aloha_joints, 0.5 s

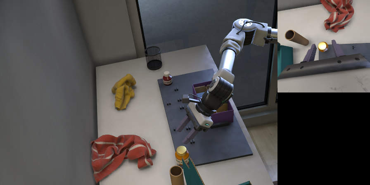R joints 48 99 -89 95 -118 68 63, 926 -25 138, 67 -10 -74, -15 -99 0, 52. Torso joints 562. Base. Camera 1277 730 1094, -21 -73 -65, -90 41 -16
[0.834, 1.722, -1.559, 1.649, -2.065, 1.181, 1.098, 0.48, 0.562, 0.000, 0.000, 0.000]

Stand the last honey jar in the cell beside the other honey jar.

[0.789, 1.682, -1.590, 1.589, -2.104, 1.129, 1.077, 0.48, 0.562, 0.000, 0.000, 0.000]
